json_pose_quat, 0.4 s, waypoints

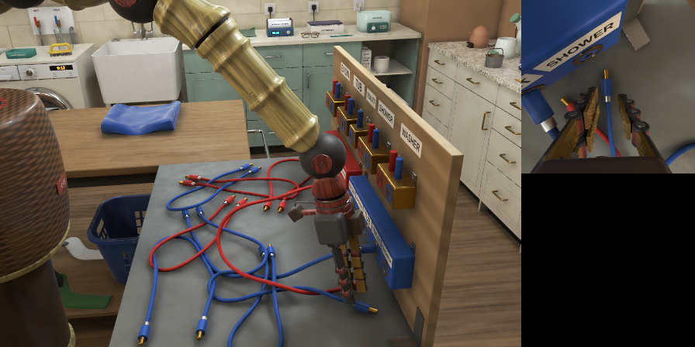R 805 -267 50, 20 -12 -97, -50 -86 0, 29. Base. Camera 593 -995 664, 5 90 -44, 100 -8 -4
{"arm": {"position": [0.805, -0.267, 0.050], "rotation": [0.033, 0.959, -0.258, 0.113], "gripper": 0.029}, "base": [0.000, 0.000, 0.000]}

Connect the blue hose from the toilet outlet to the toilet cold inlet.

{"arm": {"position": [0.812, -0.268, 0.024], "rotation": [0.033, 0.959, -0.258, 0.116]}, "base": [0.000, 0.000, 0.001]}
